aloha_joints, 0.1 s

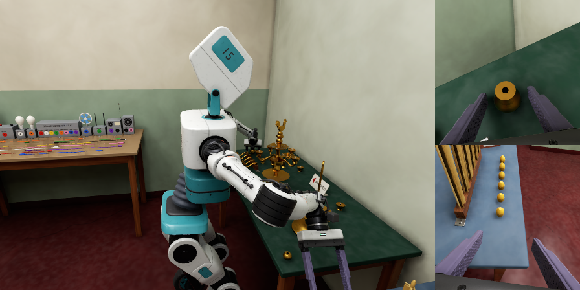R joints 102 78 -127 119 50 -102 -39, 330 -550 110, -6 -70 -71, -100 9 0, 91. L joints 79 61 -120 51 55 -43 -86, 514 761 26, 25 66 -71, 94 -35 0, 74. Torso joints 304. Base. Camera -93 -1013 741, 17 93 -34, 99 -17 2
[1.387, 1.070, -2.099, 0.898, 0.966, -0.744, -1.505, 0.58, 1.785, 1.362, -2.215, 2.084, 0.880, -1.778, -0.689, 0.71, 0.304, 0.000, 0.000, 0.000]

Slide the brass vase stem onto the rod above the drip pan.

[1.387, 1.071, -2.099, 0.899, 0.965, -0.745, -1.504, 0.27, 1.785, 1.362, -2.215, 2.084, 0.880, -1.778, -0.689, 0.71, 0.304, 0.000, 0.000, 0.000]
